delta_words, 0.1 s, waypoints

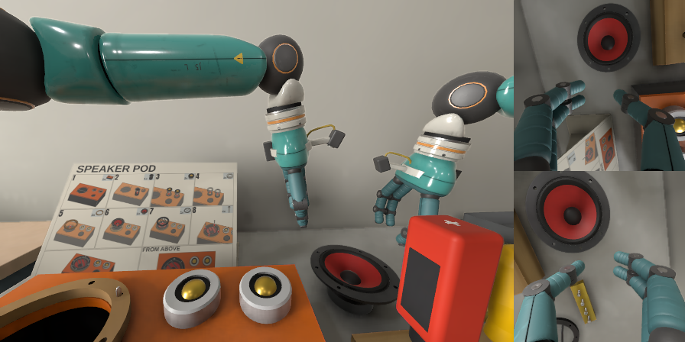R 270 159 316, -17 96 22, 15 -19 97, 40, tips 0 -29 145, 12 28 146, -12 27 146. L 80 116 300, 22 96 16, -13 19 -97, 39, tips 0 29 146, 12 -28 147, -12 -28 147. Base. Camera 293, 0 15 99, 100 0 0

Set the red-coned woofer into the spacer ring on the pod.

R right 0 tipaway 0 open 1t500499500i500500500m500500500 L up 1 near 1 ccw 1 open 1t500500500i500500500m500500500 B504515462
